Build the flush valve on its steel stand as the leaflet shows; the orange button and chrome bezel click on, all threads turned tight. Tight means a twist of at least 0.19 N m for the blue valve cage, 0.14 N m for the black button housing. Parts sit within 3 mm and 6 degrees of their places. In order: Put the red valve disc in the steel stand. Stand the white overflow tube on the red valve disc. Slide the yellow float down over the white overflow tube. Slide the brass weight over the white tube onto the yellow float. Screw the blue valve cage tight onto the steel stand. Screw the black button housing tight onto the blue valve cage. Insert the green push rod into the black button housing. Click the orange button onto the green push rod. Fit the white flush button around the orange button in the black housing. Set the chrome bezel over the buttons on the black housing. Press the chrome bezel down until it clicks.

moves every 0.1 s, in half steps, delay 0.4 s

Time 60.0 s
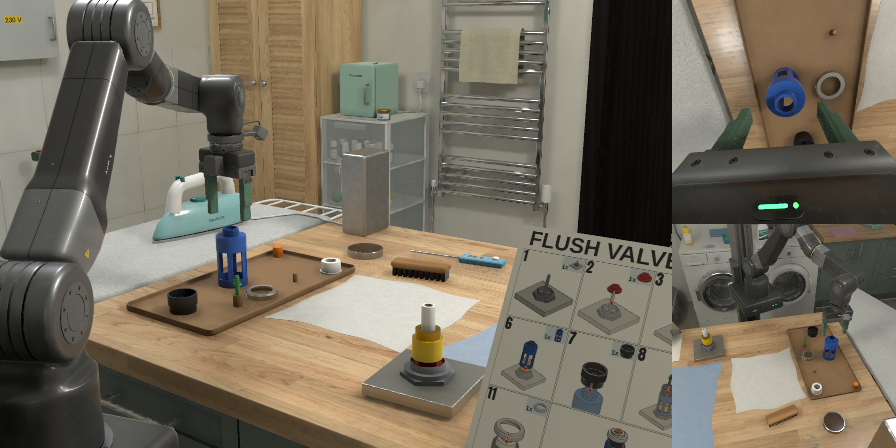C515 R444592632500600500578500438080e416502549

R500544496
R500556496
R499554498
R499544498
R499532498
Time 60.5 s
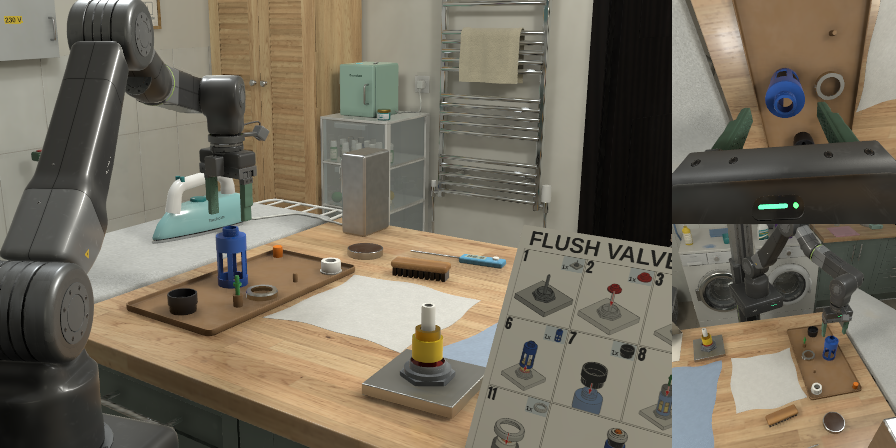C515 R444595632500600500578500438080e417503550

R501516497
hold
hold
hold
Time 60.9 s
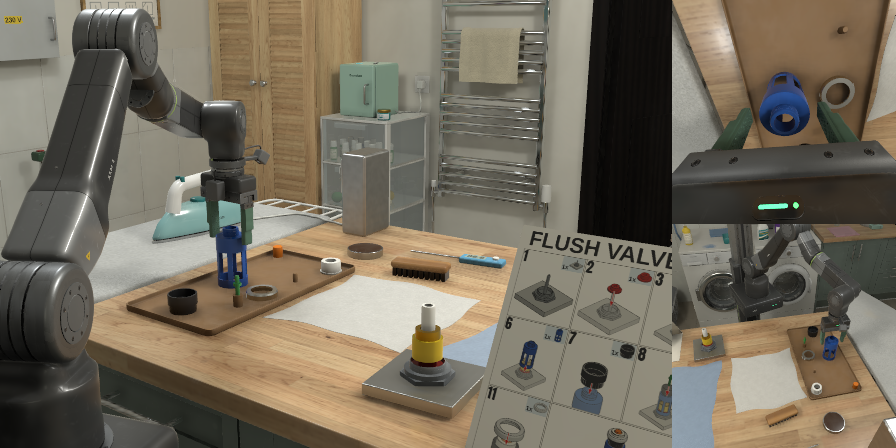C515 R444606632500600500578500438080e417506553

R499498498500500500476
hold
hold
hold
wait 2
